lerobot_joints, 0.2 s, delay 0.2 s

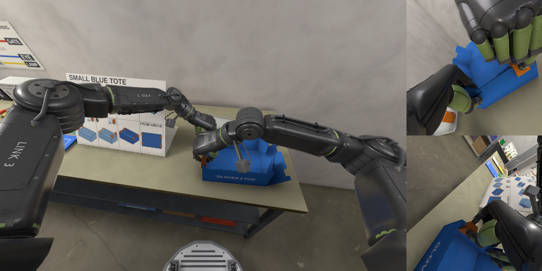R joints 75 37 -76 119 77 -59 -10, 396 -3 98, 20 3 -98, 4 100 4, 5, tips 17 32 124, 17 60 126, 7 45 63, -10 43 56, -22 41 51. L joints 100 18 -120 73 -21 47 101, 505 -23 75, -4 -17 -99, 15 97 -17, 2, tips 16 -28 124, 20 -45 124, 3 -45 125, -12 -45 121, -27 -48 109. Torso joints 370. Base. Head 0 46. Camera 103 -1 520, 70 0 -72, 0 -100 0
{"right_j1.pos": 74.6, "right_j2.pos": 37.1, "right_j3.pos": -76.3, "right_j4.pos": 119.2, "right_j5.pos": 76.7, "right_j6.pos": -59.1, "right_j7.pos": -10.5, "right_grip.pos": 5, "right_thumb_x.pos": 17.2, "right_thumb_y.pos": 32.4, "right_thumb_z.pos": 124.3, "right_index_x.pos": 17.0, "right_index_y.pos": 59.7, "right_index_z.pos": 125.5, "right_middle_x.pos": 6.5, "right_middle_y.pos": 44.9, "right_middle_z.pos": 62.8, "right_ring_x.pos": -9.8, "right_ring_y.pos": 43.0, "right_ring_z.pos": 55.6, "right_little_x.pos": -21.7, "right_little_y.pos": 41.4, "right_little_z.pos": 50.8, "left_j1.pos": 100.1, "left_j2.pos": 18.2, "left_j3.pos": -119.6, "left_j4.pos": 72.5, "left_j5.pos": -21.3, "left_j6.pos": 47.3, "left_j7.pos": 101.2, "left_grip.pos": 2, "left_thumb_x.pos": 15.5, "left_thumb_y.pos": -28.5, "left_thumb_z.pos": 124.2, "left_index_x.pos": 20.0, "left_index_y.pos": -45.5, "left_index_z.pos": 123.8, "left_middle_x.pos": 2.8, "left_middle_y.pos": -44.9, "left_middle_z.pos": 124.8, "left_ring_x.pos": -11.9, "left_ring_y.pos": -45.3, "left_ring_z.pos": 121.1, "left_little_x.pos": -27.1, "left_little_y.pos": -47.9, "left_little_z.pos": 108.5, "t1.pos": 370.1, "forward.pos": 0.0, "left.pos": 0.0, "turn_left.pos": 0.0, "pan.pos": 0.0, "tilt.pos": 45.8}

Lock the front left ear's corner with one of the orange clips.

{"right_j1.pos": 74.6, "right_j2.pos": 37.1, "right_j3.pos": -76.3, "right_j4.pos": 119.4, "right_j5.pos": 76.6, "right_j6.pos": -59.3, "right_j7.pos": -10.4, "right_grip.pos": 32, "right_thumb_x.pos": 16.0, "right_thumb_y.pos": 10.6, "right_thumb_z.pos": 124.2, "right_index_x.pos": 15.8, "right_index_y.pos": 83.9, "right_index_z.pos": 124.5, "right_middle_x.pos": 6.5, "right_middle_y.pos": 44.9, "right_middle_z.pos": 66.8, "right_ring_x.pos": -9.8, "right_ring_y.pos": 40.0, "right_ring_z.pos": 58.6, "right_little_x.pos": -20.7, "right_little_y.pos": 38.4, "right_little_z.pos": 53.8, "left_j1.pos": 100.4, "left_j2.pos": 19.0, "left_j3.pos": -120.0, "left_j4.pos": 73.7, "left_j5.pos": -21.4, "left_j6.pos": 46.2, "left_j7.pos": 101.8, "left_grip.pos": 35, "left_thumb_x.pos": 15.5, "left_thumb_y.pos": -13.9, "left_thumb_z.pos": 124.1, "left_index_x.pos": 21.3, "left_index_y.pos": -69.7, "left_index_z.pos": 125.0, "left_middle_x.pos": 1.7, "left_middle_y.pos": -68.4, "left_middle_z.pos": 125.5, "left_ring_x.pos": -12.9, "left_ring_y.pos": -66.6, "left_ring_z.pos": 122.7, "left_little_x.pos": -28.2, "left_little_y.pos": -67.5, "left_little_z.pos": 109.4, "t1.pos": 370.1, "forward.pos": -0.1, "left.pos": 0.0, "turn_left.pos": 0.0, "pan.pos": 0.0, "tilt.pos": 45.8}
